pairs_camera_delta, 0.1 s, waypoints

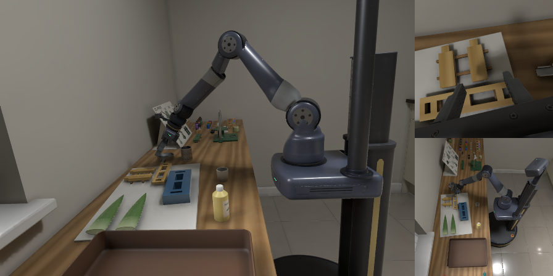R -222 58 1127, -53 82 22, -7 -30 95, 64. Base. Camera 1233, -8 -97 -24

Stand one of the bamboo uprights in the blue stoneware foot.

position x=-49 y=+18 z=-6 rotation rx=-3.8 ry=+1.2 rz=+7.8 | base forward=+0 left=+0 turn_left=-0.1
